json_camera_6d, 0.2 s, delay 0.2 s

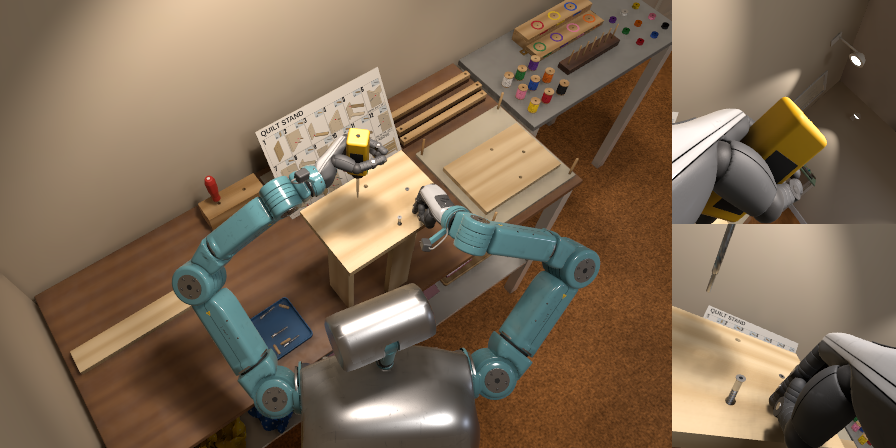R 187 -30 1411, -29 24 93, -17 -97 20, 0, tips 21 44 81, 17 48 125, 6 43 74. L 93 -140 1226, 99 5 -9, -9 87 -49, 0, tips 16 -35 120, 21 -49 123, 5 -35 116. Base. Camera 2397, -2 -51 -86
{"right": {"position": [0.187, -0.030, 1.411], "rotation": [-0.942, 0.098, -0.322, -0.169, -0.965, 0.200], "gripper": 0.000, "thumb": [0.021, 0.044, 0.081], "index": [0.017, 0.048, 0.125], "middle": [0.006, 0.043, 0.074]}, "left": {"position": [0.093, -0.140, 1.226], "rotation": [-0.056, -0.494, -0.868, -0.085, 0.868, -0.489], "gripper": 0.000, "thumb": [0.016, -0.035, 0.120], "index": [0.021, -0.049, 0.123], "middle": [0.005, -0.035, 0.116]}, "base": [0.000, 0.000, 0.000]}

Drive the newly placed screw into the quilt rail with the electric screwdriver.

{"right": {"position": [0.187, -0.030, 1.410], "rotation": [-0.941, 0.098, -0.323, -0.169, -0.965, 0.199], "gripper": 0.000, "thumb": [0.021, 0.044, 0.081], "index": [0.017, 0.048, 0.125], "middle": [0.006, 0.043, 0.075]}, "left": {"position": [0.175, -0.105, 1.216], "rotation": [-0.060, -0.496, -0.866, -0.324, 0.830, -0.453], "gripper": 0.000, "thumb": [0.014, -0.054, 0.114], "index": [0.018, -0.023, 0.108], "middle": [0.006, -0.028, 0.110]}, "base": [0.000, 0.000, 0.000]}
